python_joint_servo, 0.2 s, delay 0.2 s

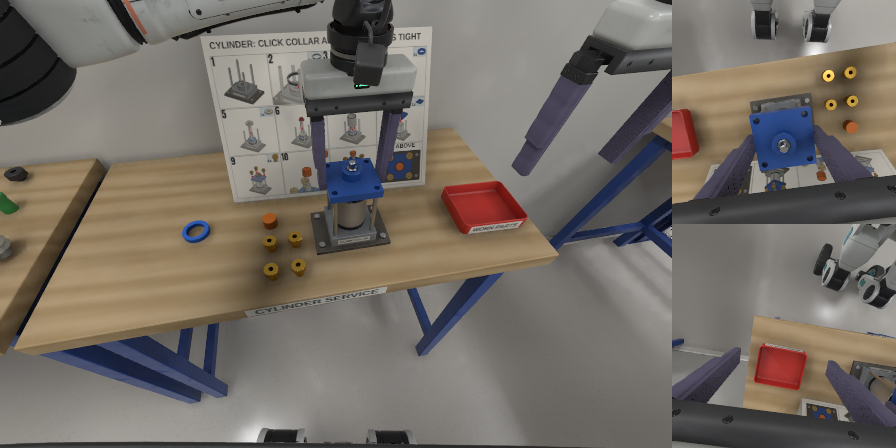R joints 123 54 -104 94 -70 102 -153, 455 -313 196, 0 0 -100, -21 98 0, 128. L joints 105 4 -91 70 -76 95 -102, 486 -21 135, -1 0 -100, -19 98 0, 84. Torso joints 279. Base. Head 0 50. Camera 147 1 424, 64 1 -77, 1 -100 0
right.servo_j([2.148, 0.950, -1.817, 1.635, -1.221, 1.780, -2.672])
right.gripper.move(0.128)
left.servo_j([1.831, 0.074, -1.592, 1.227, -1.321, 1.662, -1.788])
left.gripper.move(0.084)
torso.move(0.279)
base.move(0.000, 0.000, 0.000)
head.move(0.009, 0.878)

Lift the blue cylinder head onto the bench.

right.servo_j([2.149, 0.949, -1.817, 1.635, -1.221, 1.781, -2.671])
left.servo_j([1.932, 0.061, -1.564, 1.157, -1.246, 1.744, -1.825])
left.gripper.move(0.074)
